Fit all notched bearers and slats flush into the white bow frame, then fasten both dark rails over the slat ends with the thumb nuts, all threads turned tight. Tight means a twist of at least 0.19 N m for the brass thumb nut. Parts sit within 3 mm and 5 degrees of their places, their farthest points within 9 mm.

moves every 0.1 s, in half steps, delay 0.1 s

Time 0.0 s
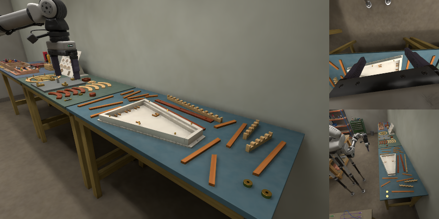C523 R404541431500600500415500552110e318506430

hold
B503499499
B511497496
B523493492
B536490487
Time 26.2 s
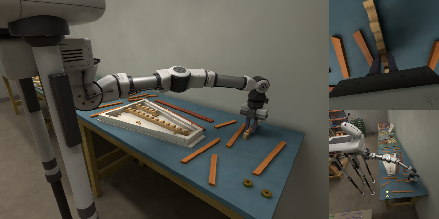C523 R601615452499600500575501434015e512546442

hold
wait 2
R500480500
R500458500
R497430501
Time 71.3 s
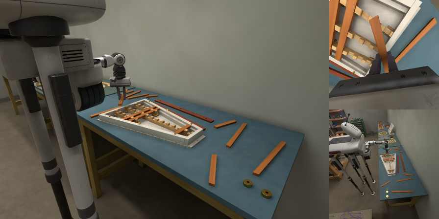C523 R436594511501600500400501508018e361541460

R520506454500582500500
R520510454500576500500
R518514458499566502500
R513524464499544502500
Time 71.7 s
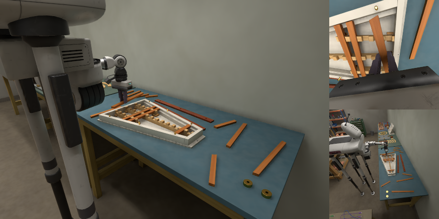C523 R440596501501600500419501558018e360543459

R512534472498524499500
R507536483498510499500
R503528493
hold
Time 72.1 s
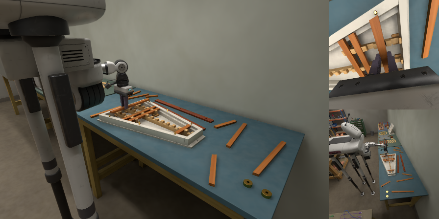C523 R442603497501600499426501567018e360546459

R500504500
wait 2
R499502502
R499506502503498499500
R500512500
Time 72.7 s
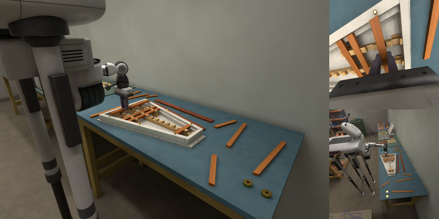C523 R442604497501600499425501567018e360546459

R500514500
R500516500
R500516500e502516501
R500514500
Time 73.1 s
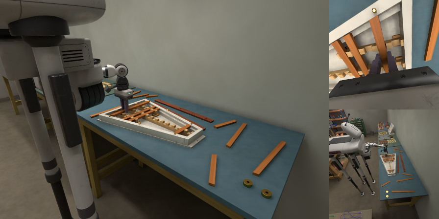C523 R442607497501600500425501566018e360548459

R500512500
hold
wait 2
R500502500500500500510
R500502500500500500506
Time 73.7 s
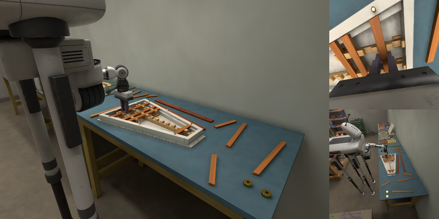C523 R442608497501600499425501566018e360550459

hold
hold
hold
hold
hold
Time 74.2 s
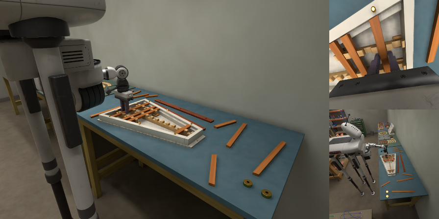C523 R442609497501600499425501566024e360550459

hold
R502474501
R510450498500500500513
R536436492500502500500
R567442485500504500500
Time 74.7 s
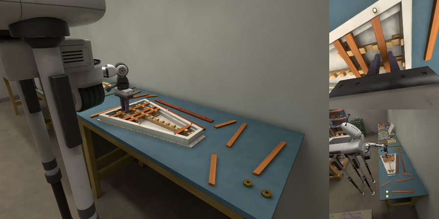C523 R443602497501600499425501566024e362545461

R600460480500506500500
R619480475500508500500
R629494472500510500500
R629500472500510500500
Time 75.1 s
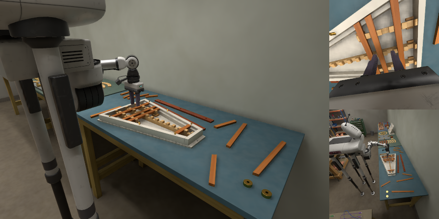C523 R464595493500600500428500570037e378541476

R629500472501510498500
R628500474501512498500
R629500472501512498500
R629500472500512500500
